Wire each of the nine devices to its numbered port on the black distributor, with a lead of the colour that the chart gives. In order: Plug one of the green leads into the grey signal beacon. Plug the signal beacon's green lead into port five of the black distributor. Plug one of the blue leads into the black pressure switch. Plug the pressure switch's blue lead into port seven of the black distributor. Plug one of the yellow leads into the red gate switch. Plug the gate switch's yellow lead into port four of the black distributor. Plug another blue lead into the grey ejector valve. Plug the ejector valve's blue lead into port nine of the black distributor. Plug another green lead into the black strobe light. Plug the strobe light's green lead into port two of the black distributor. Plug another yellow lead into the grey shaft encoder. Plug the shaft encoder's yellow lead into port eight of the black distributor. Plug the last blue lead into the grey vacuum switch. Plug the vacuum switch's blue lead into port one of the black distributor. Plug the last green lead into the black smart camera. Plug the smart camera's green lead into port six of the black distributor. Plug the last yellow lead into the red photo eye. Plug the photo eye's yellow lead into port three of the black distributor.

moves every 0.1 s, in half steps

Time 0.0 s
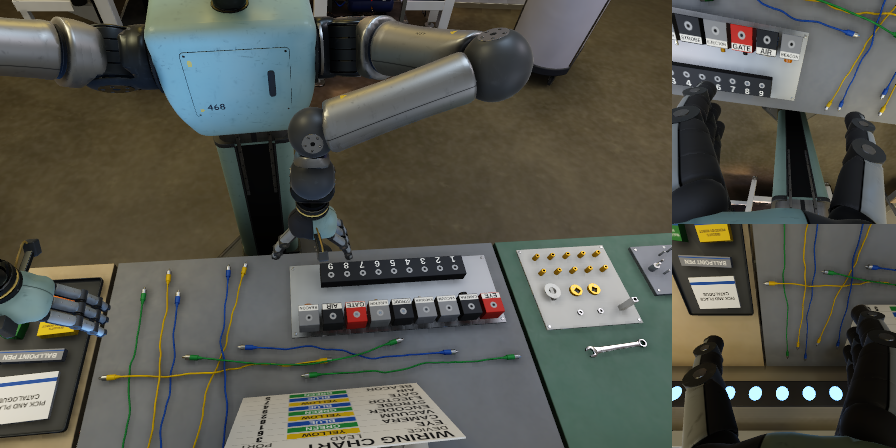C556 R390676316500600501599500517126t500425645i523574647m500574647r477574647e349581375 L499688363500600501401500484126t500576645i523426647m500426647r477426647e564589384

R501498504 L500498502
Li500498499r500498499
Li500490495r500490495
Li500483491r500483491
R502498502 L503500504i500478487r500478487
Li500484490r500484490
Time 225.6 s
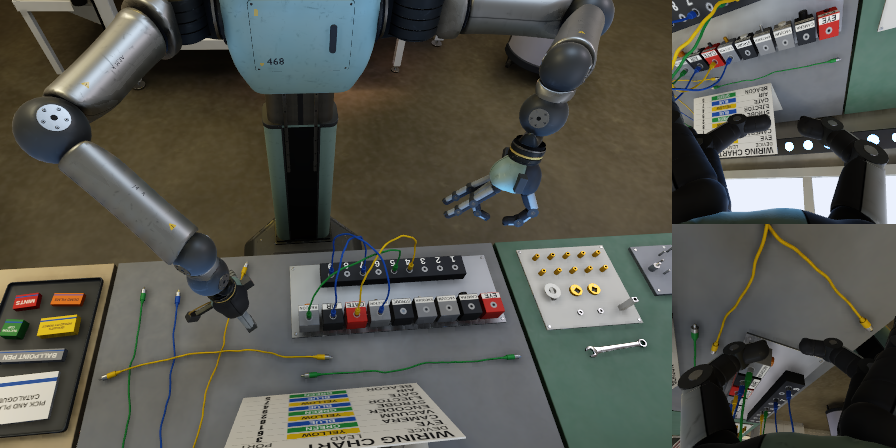C556 R459735344514599510442500581028t500477629i523602629m500522631r477601631e400616369 L593672370491594467597501475024t500522629i523398629m500480630r477402633e636609456

Lr500496496 B544510499
B539509500
B530507500
B520504500
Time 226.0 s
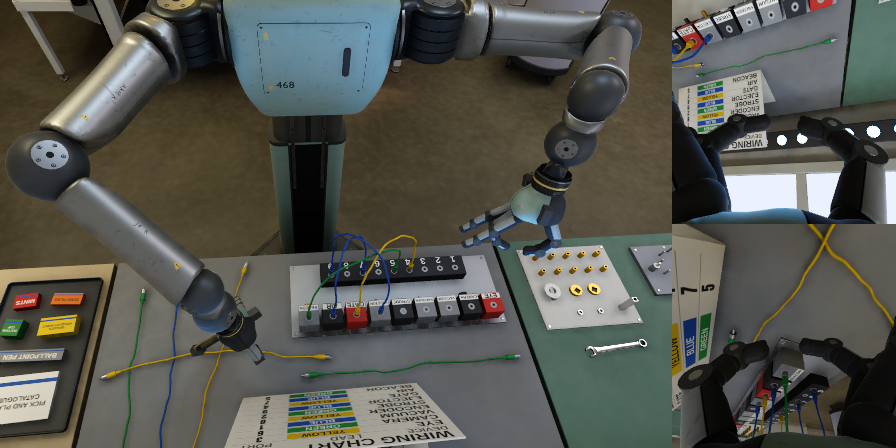C556 R465734328514599510442500582028t500477629i523602629m500522631r477601631e405616353 L599672354491594467597501475024t500522629i523398629m500480630r477402633e642609440

Lr500496496
hold
hold
Lr500494494
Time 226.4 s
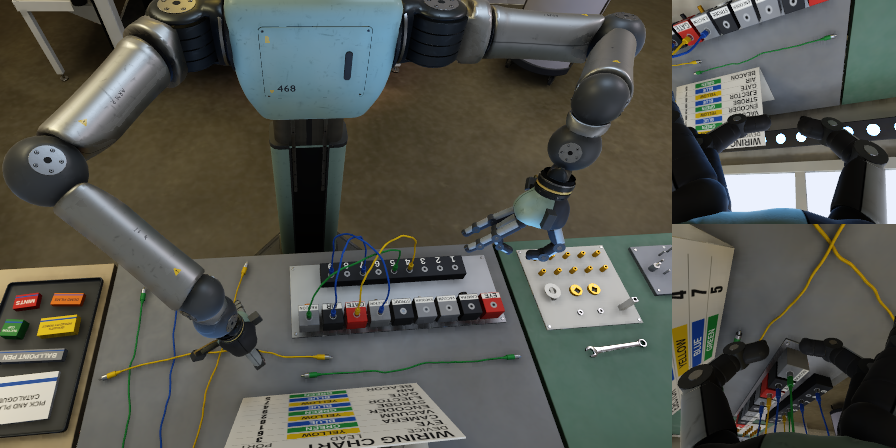C556 R465734327514599509442501582028t500477629i523602629m500522631r477601631e405616351 L599671353491594467597500475024t500522629i523398629m500480630r477402633e642609439

hold
hold
Lr500496496
hold
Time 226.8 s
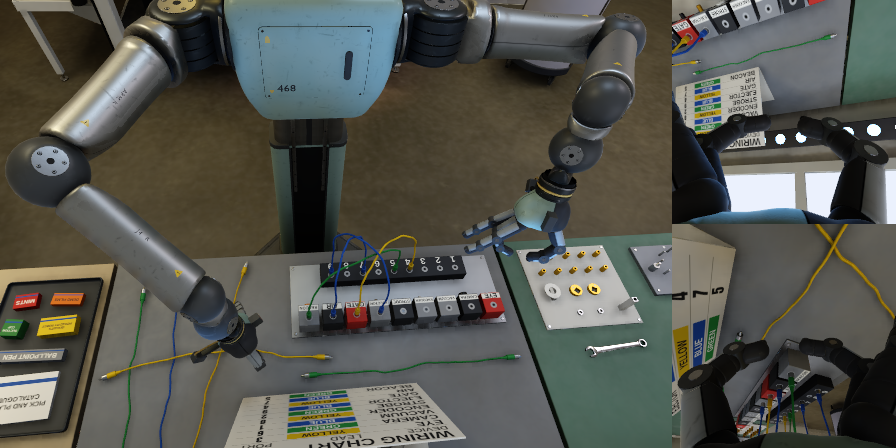C556 R465734326514599510442500582028t500477629i523602629m500522631r477601631e406616351 L599672352491594467597501475024t500522629i523398629m500480630r477401632e642609438

hold
hold
R534508497499494504500t500498500m500501500
R572520494498488509500t500497500m500502500 Lr500496496
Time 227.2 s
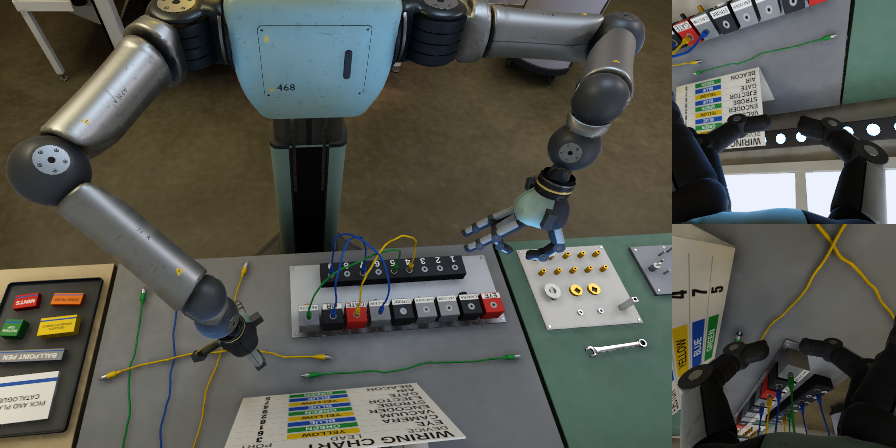C556 R467735326513599509441500581028t500476629i523602629m500522631r477601631e409616350 L599671353491594467597500475024t500522629i523398629m500480630r477402633e642609438

R590524492496484509500
R590524492496484509500m500502500
R585522495496486509500
R575524497494486509500 Lr500496496
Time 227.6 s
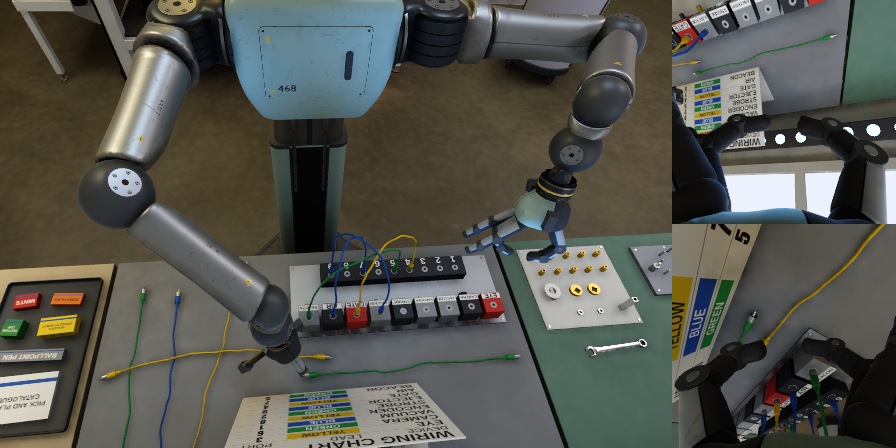C556 R487740324505600508432497573033t500474629i523602629m500524631r477601631e431622346 L599672352491594467597501475024t500522629i523398629m500480630r477402633e642609438

R564532495494486509500
R552540496495488507500
R544544497495490507500
R536542497495490505500 Lr500496496
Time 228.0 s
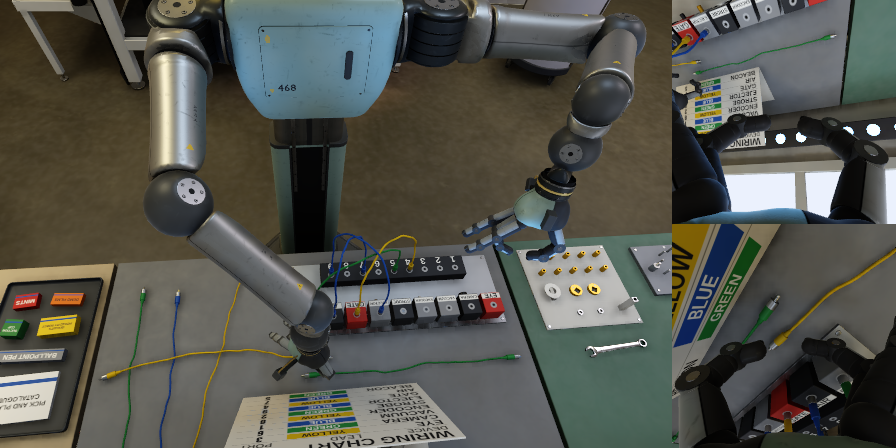C556 R499749322498600505426495567033t500474629i523602629m500525631r477601631e450629348 L599672352491594467597500475024t500522629i523398629m500480630r477402633e642609438

R522526500496492503500
hold
hold
Lr500496496
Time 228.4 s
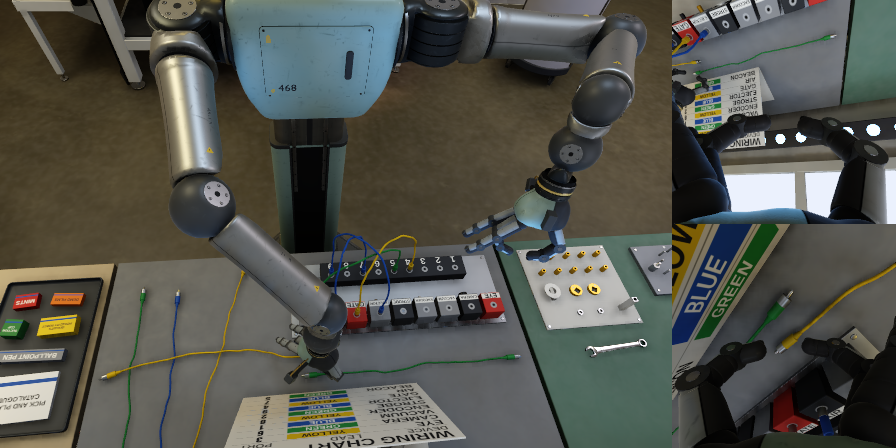C556 R502752322496600504423495564033t500474629i523602629m500525631r477601631e456632349 L599672352491594467597500475024t500522629i523398629m500480630r477402633e642609438

hold
hold
R496498501
hold
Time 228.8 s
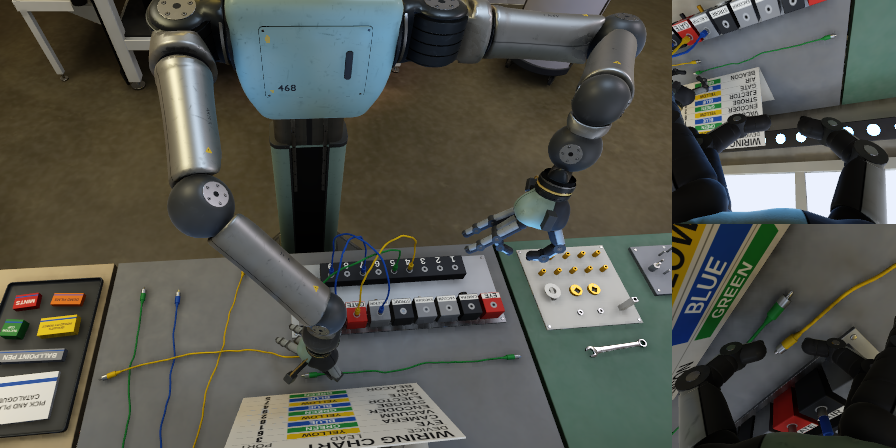C556 R502752322496600503423495564033t500474629i523602629m500525631r477601631e455632349 L599672352491594467597501475024t500522629i523398629m500480630r477403634e642609438

Lr500496496
hold
hold
R487520488500502500500
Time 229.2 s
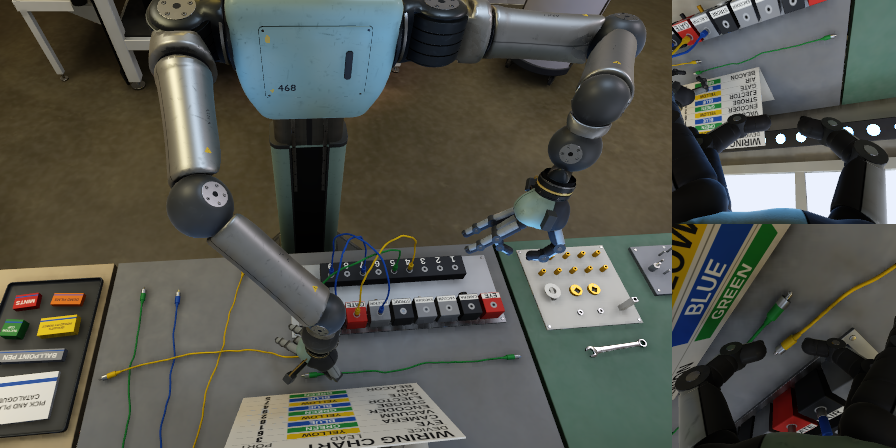C556 R502753322496600503424495564033t500474629i523602629m500525631r477601631e455632349 L599672352491594467597500475024t500522629i523398629m500480630r477403634e642609438

R479540476500504500500e513546516
R480542480500504500500 Lr500496497
R485534487
R493528495
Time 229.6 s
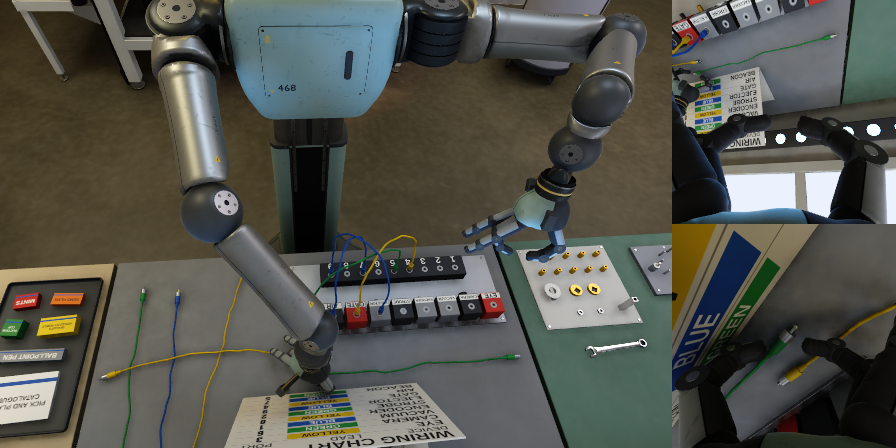C556 R498762317496600504425494566033t500474629i523602629m500525631r477601631e458640352 L599672352491594467597500475024t500522629i523398629m500480630r477401633e642609438

R498522502 Lr500496496
R498510502 Lr500496497
hold
hold
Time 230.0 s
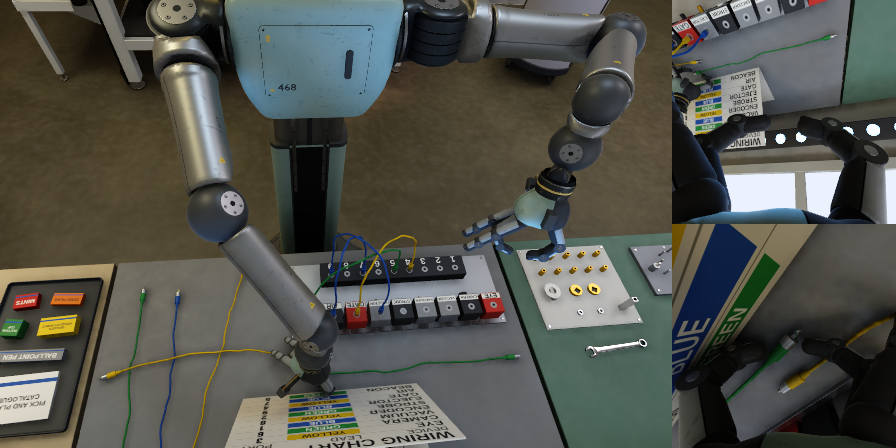C556 R498763317496600503425495566033t500474628i523602629m500525631r477601631e459642354 L599672352491594467597500475024t500522629i523398629m500480630r477398630e642609438

Rt500502501m500498500r500502498
Rt500505501m500495500
hold
Rm500495500r500502498
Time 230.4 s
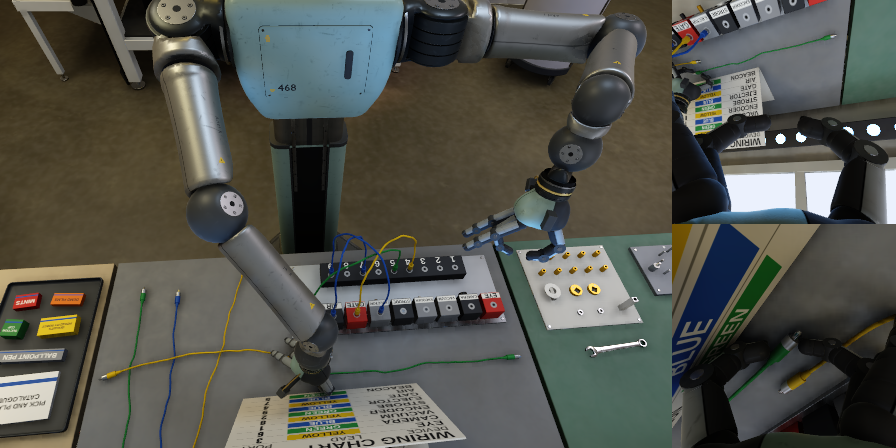C556 R498763317497600503425495566025t500478628i523602629m500521631r477600631e459642354 L599672352491594467597501475024t500522629i523398629m500480630r477397629e642609438

Rt500503501m500495500
Rm500495500
Rm500495500
Rt500503500m500495500
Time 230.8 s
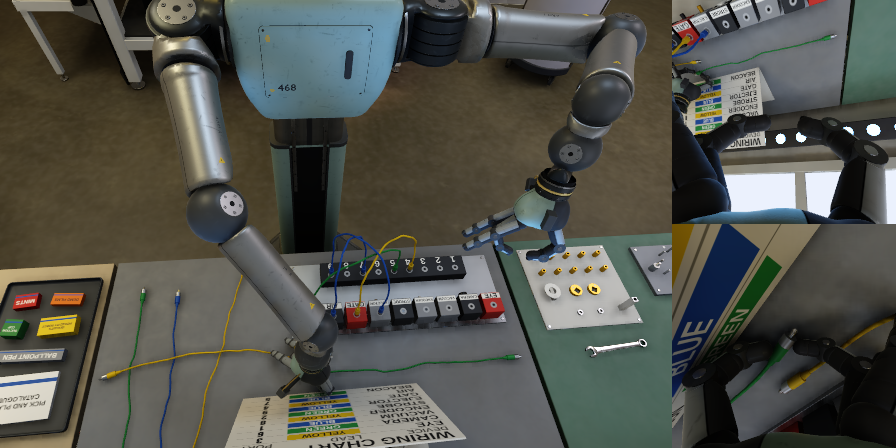C556 R498763317497600503425495566018t500480629i523602629m500516631r477600631e459642353 L599672352491594467597500475024t500522629i523398629m500480630r477397629e642609438

Rt500503500m500495500
Rt500504500m500494499
Rt500502499m500495497r500502498
Rt500508495i500495504m500485490r500499500
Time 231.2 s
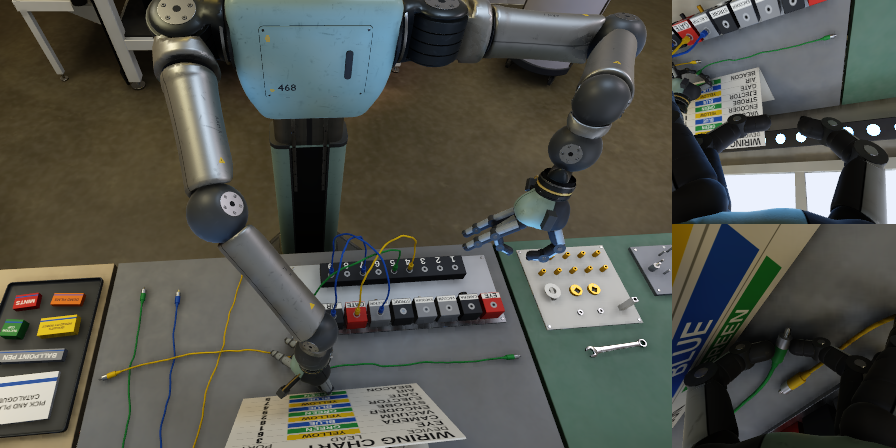C556 R498763317496600503425495566012t500482628i523602629m500512630r477600632e459642354 L599672352491594467597500475024t500522629i523398629m500480630r477397629e642609438

Rt500514491i500494505m500478483r500497503
Rt500515490i500494505m500478483r500494504
Rt500516491i500494505m500477484r500495504
R499490504t500515492i500494505r500494504
